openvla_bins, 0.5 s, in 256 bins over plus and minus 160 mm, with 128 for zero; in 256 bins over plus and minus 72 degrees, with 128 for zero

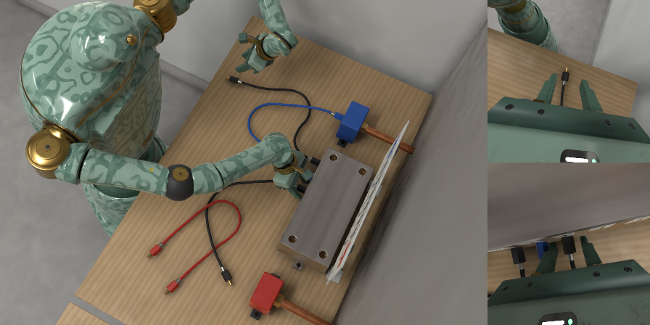R 171 75 1638, 40 55 73, -47 81 -35, 44. L -3 -312 1713, -53 14 84, 35 -86 36, 44. Base. Camera 2415, 2 -38 -92

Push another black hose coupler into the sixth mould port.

95 112 83 128 130 133 102 128 128 128 128 128 128 102 128 128 128
